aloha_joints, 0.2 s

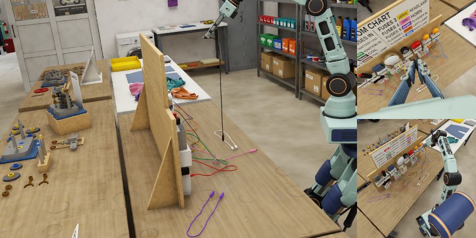R joints 24 12 4 66 15 63 -25, 631 -154 588, 66 3 -75, 4 -100 0, 10. Torso joints 358. Base. Camera 365 1752 855, 22 -91 -34, -97 -20 -10
[0.424, 0.216, 0.074, 1.158, 0.269, 1.108, -0.432, 0.08, 0.358, 0.000, 0.000, 0.000]

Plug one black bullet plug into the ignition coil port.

[0.400, 0.261, 0.081, 1.100, 0.223, 1.242, -0.439, 0.00, 0.358, 0.000, 0.000, 0.000]
